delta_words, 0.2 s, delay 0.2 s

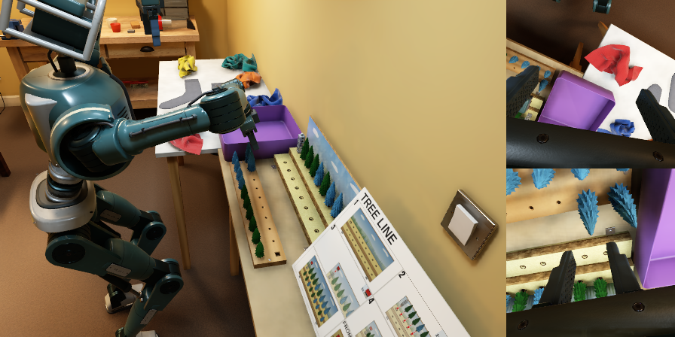R 21 632 975, 34 94 8, -25 0 97, 36. L -292 312 1054, 0 100 0, -43 0 90, 110. Base. Camera 758, 2 61 80, 100 -3 0

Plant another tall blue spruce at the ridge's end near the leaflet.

R left 4 down 17 away 3 tipaway 0 L right 0 B500500500
